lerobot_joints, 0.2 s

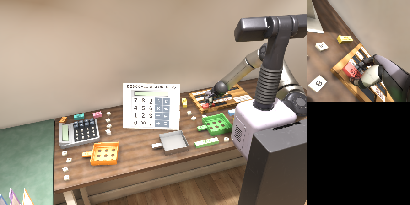R joints 117 14 25 98 -130 -28 115, 562 -73 37, 1 3 -100, 100 1 1, 22, tips 13 22 104, 20 57 106, 5 56 105, -8 36 46. Torso joints 824. Base. Camera -584 558 995, 78 -21 -59, -29 -95 -5
{"j1.pos": 117.3, "j2.pos": 14.1, "j3.pos": 25.4, "j4.pos": 98.2, "j5.pos": -129.6, "j6.pos": -27.7, "j7.pos": 115.4, "grip.pos": 27, "thumb_x.pos": 12.8, "thumb_y.pos": 22.3, "thumb_z.pos": 104.3, "index_x.pos": 19.6, "index_y.pos": 56.5, "index_z.pos": 105.5, "middle_x.pos": 5.4, "middle_y.pos": 56.5, "middle_z.pos": 105.0, "ring_x.pos": -8.3, "ring_y.pos": 35.9, "ring_z.pos": 46.5, "t1.pos": 824.3, "forward.pos": 0.0, "left.pos": 0.0, "turn_left.pos": 0.0}

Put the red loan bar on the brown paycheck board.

{"j1.pos": 117.6, "j2.pos": 14.0, "j3.pos": 25.3, "j4.pos": 98.3, "j5.pos": -129.0, "j6.pos": -27.5, "j7.pos": 115.0, "grip.pos": 29, "thumb_x.pos": 12.6, "thumb_y.pos": 20.4, "thumb_z.pos": 104.3, "index_x.pos": 19.7, "index_y.pos": 58.4, "index_z.pos": 105.3, "middle_x.pos": 5.6, "middle_y.pos": 58.0, "middle_z.pos": 105.0, "ring_x.pos": -8.2, "ring_y.pos": 35.5, "ring_z.pos": 46.8, "t1.pos": 824.2, "forward.pos": 0.0, "left.pos": -0.1, "turn_left.pos": 0.0}
